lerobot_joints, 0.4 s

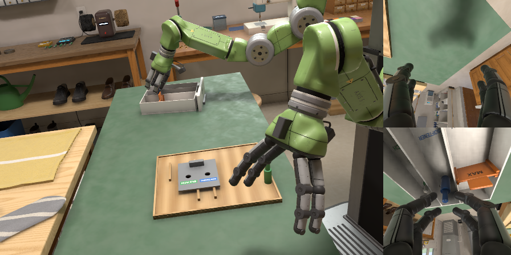R joints 29 10 39 66 142 104 66, 589 -508 74, 37 -31 -87, 63 78 -1, 32, tips 18 -26 147, 18 21 146, -18 19 147, -18 -20 147. L joints 23 13 34 90 134 136 32, 593 388 170, 48 12 -87, -23 97 0, 126, tips 18 74 147, 18 -74 147, -18 -75 147, -18 74 147. Torso joints 690. Base. Camera 817 782 551, -23 -86 -46, -94 33 -13
{"right_j1.pos": 29.4, "right_j2.pos": 10.4, "right_j3.pos": 38.8, "right_j4.pos": 65.8, "right_j5.pos": 142.3, "right_j6.pos": 104.2, "right_j7.pos": 66.1, "right_grip.pos": 25, "right_thumb_x.pos": 18.1, "right_thumb_y.pos": -26.4, "right_thumb_z.pos": 146.6, "right_index_x.pos": 18.4, "right_index_y.pos": 21.2, "right_index_z.pos": 145.9, "right_middle_x.pos": -18.4, "right_middle_y.pos": 18.7, "right_middle_z.pos": 146.6, "right_ring_x.pos": -18.4, "right_ring_y.pos": -20.0, "right_ring_z.pos": 146.6, "left_j1.pos": 22.6, "left_j2.pos": 12.8, "left_j3.pos": 33.6, "left_j4.pos": 90.0, "left_j5.pos": 133.8, "left_j6.pos": 135.8, "left_j7.pos": 32.3, "left_grip.pos": 100, "left_thumb_x.pos": 18.5, "left_thumb_y.pos": 74.0, "left_thumb_z.pos": 147.0, "left_index_x.pos": 18.4, "left_index_y.pos": -74.5, "left_index_z.pos": 146.8, "left_middle_x.pos": -18.4, "left_middle_y.pos": -74.5, "left_middle_z.pos": 147.0, "left_ring_x.pos": -18.4, "left_ring_y.pos": 74.0, "left_ring_z.pos": 146.9, "t1.pos": 690.3, "forward.pos": 0.0, "left.pos": 0.0, "turn_left.pos": 0.0}

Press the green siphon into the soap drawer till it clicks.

{"right_j1.pos": 28.2, "right_j2.pos": 5.1, "right_j3.pos": 46.4, "right_j4.pos": 70.7, "right_j5.pos": 137.0, "right_j6.pos": 114.8, "right_j7.pos": 60.3, "right_grip.pos": 36, "right_thumb_x.pos": 18.4, "right_thumb_y.pos": -31.2, "right_thumb_z.pos": 146.6, "right_index_x.pos": 18.4, "right_index_y.pos": 30.8, "right_index_z.pos": 146.0, "right_middle_x.pos": -18.4, "right_middle_y.pos": 30.6, "right_middle_z.pos": 146.2, "right_ring_x.pos": -18.4, "right_ring_y.pos": -29.9, "right_ring_z.pos": 146.0, "left_j1.pos": 22.6, "left_j2.pos": 12.8, "left_j3.pos": 33.6, "left_j4.pos": 90.0, "left_j5.pos": 133.8, "left_j6.pos": 135.8, "left_j7.pos": 32.3, "left_grip.pos": 100, "left_thumb_x.pos": 18.5, "left_thumb_y.pos": 73.9, "left_thumb_z.pos": 147.0, "left_index_x.pos": 18.4, "left_index_y.pos": -74.4, "left_index_z.pos": 146.8, "left_middle_x.pos": -18.4, "left_middle_y.pos": -74.4, "left_middle_z.pos": 147.0, "left_ring_x.pos": -18.4, "left_ring_y.pos": 74.0, "left_ring_z.pos": 147.0, "t1.pos": 690.3, "forward.pos": -0.1, "left.pos": 0.0, "turn_left.pos": 0.0}
